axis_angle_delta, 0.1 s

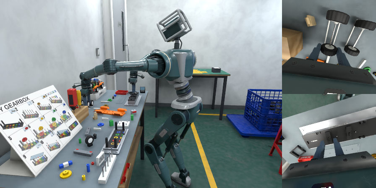R 408 52 878, 1 1 -100, -50 87 0, 29. L 517 472 852, 0 1 -100, 51 -86 0, 50. Base. Camera -613 1260 1298, 59 -76 -27, -79 -61 -1

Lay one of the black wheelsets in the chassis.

right position: 1.9 -1.6 1.0; rotation: 0.18 -0.42 -0.89 11.4; gripper: 6.2
left position: -1.8 -3.2 3.1; gripper: 4.0
base: 0.0 0.0 0.0
